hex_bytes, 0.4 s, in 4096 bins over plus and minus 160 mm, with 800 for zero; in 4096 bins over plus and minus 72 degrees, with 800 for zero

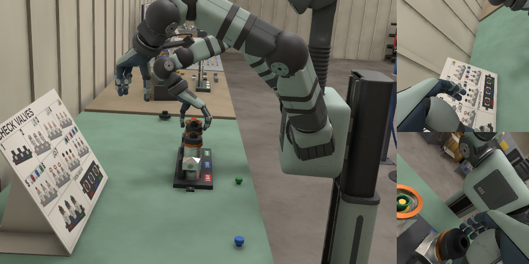R 9 405 1404, 0 100 0, 100 0 -10, 57, tips 13 4 104, 17 74 105, 3 74 105, -11 74 102. L -133 233 1043, 1 100 0, 76 -1 -65, 66, tips 13 0 105, 20 -79 106, 5 -78 106, -8 -34 55. Base. Camera 547, 2 29 96, 100 -5 0

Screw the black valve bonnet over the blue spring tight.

7FB7FB8057FF7FF7F96847FD8588008007B38008007BE80080D7B18008057FA7FF8008008002E8800800800800800800800800800800800800800800800
